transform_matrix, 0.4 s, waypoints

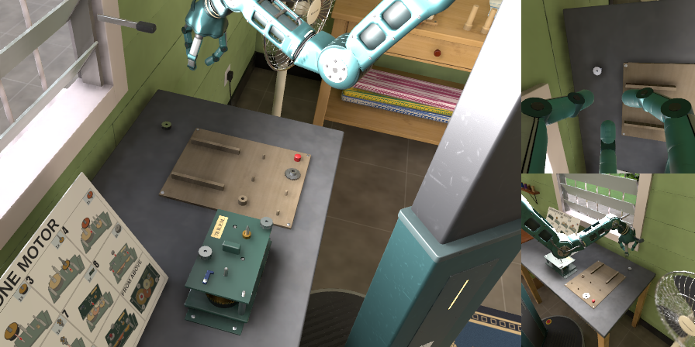R 560 279 229, 17 16 -97, -92 -34 -21, 38, tips 0 -27 152, 24 14 153, -23 14 152. Base. Camera -458 617 892, 63 -34 -70, -40 -91 9
matrix: 0.359 -0.918 0.167 0.560 -0.929 -0.335 0.155 0.279 -0.087 -0.211 -0.974 0.229; gripper: 0.038; thumb: 0.000 -0.027 0.152; index: 0.024 0.014 0.153; middle: -0.023 0.014 0.152
base: 0.000 0.000 0.000

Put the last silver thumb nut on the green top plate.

matrix: 0.362 -0.915 0.178 0.548 -0.930 -0.340 0.140 0.297 -0.067 -0.216 -0.974 0.230; middle: -0.023 0.013 0.152
base: -0.001 0.000 0.000
